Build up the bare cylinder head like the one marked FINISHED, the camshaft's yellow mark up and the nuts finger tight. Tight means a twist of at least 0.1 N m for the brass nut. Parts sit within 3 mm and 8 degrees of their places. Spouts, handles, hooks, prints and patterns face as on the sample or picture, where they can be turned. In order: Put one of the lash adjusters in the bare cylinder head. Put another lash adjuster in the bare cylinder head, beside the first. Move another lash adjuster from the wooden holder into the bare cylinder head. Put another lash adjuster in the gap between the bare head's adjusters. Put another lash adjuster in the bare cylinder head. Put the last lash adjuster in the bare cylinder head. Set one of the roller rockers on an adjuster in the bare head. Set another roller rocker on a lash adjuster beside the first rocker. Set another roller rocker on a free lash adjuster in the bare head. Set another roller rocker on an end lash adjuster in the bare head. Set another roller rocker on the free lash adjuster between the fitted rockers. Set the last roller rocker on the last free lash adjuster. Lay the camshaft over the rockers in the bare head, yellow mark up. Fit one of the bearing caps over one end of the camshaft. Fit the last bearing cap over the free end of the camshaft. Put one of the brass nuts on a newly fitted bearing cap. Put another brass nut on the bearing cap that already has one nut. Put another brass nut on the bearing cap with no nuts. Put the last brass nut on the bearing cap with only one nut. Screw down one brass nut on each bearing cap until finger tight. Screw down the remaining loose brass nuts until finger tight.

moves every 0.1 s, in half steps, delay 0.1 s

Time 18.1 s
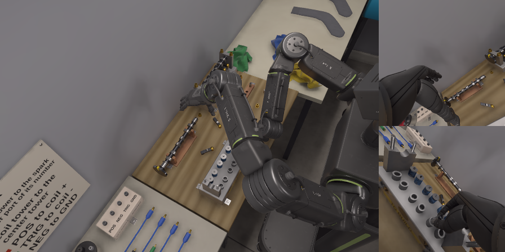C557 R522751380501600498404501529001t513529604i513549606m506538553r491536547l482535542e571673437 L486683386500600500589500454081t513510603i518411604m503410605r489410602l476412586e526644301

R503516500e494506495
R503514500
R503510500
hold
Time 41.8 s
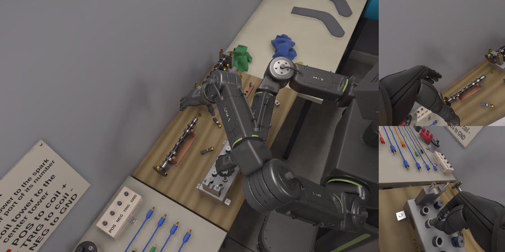C557 R505750354503600497400504503002t513528604i513547606m506538553r492536547l482535543e559686422 L486683386500600500589500454081t513510603i518411604m503410605r489410602l476412586e526644301

R503508500
R503512500
R503514500
R504516501
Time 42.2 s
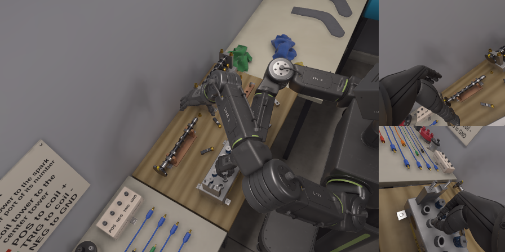C557 R505751354504600496400504503002t513528604i513547606m506538553r492536547l482535543e559687422 L486683386500600500589500454081t513510603i518411604m503410605r489410602l476412586e526644301

R504516501
R503514500
R503510500
hold
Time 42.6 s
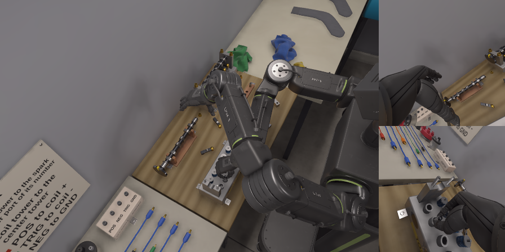C557 R505754354504600496400504503002t513528604i513547606m506538553r492536547l482535543e559689422 L486683386500600500589500454081t513510603i518411604m503410605r489410602l476412586e526644301

hold
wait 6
R503500500t501507498i501493498
R503502500t500501500i500499500
Rt500499500i500501500
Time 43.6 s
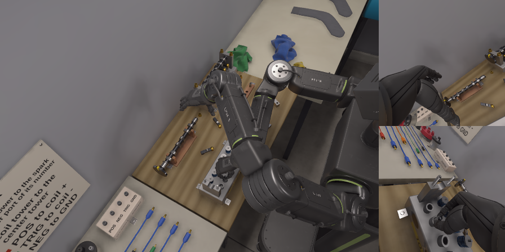C557 R505755354504600496400504503002t513528604i513547606m506538553r492536547l482535543e559689422 L486683386500600500589500454081t513510603i518411604m503410605r489410602l476412586e526644301

R503500500t500498500i500501500
Rt500498500i500502500
R503494500t500497500i499502500
R503482500t500493500i499510499m500498503r500499503l500500502
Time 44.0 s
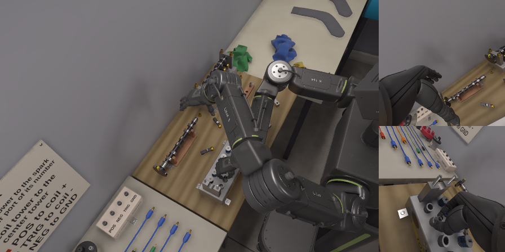C557 R506755354504600496400504503006t512525604i513550606m506538553r492536547l482535543e559690422 L486683386500600500589500454081t513510603i518411604m503410605r489410602l476412586e526644301

R503468503t500494500i499508499m500499503l500499503
R507454516t500497500m500499506r500498506l500498505
R512444533i500502500r500499503e519462531
R520442565l500500503e535458559
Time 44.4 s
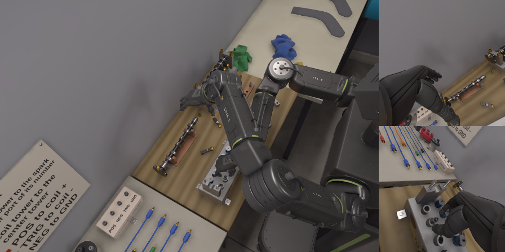C557 R506749355504600496400504503015t512520604i512558605m506537557r492534551l482533546e559687423 L486683386500600500589500454081t513510603i518411604m503410605r489410602l476412586e526644301

R528444592502500501500m500500502r500500502l501500501e551460583
R533446612m500500502l501500501e566466597
R535448619l501500501e574472596
R535450621m500500502r500500502l500500501e582476595
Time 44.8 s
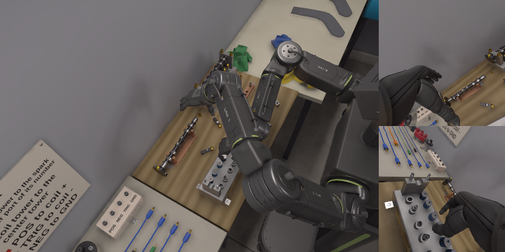C557 R510740371503600496400503503014t512520604i512558605m506536560r492534553l482533549e567680435 L486683386500600500589500454081t513510603i518411604m503410605r489410602l476412586e526644301

R535454621502498501500l500500501e589482590
R537460623r500500502e594488584
R537468625503500500500m499500501
R539476627
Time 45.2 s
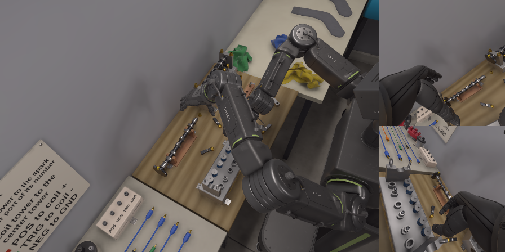C557 R516732392502600497400502502014t512520604i512558605m506536562r492534555l482533550e582677451 L486683386500600500589500454081t513510603i518411604m503410605r489410602l476412586e526644301

R538484628503500500500
R538492628
R538498628e600522548
R536508627e601520541
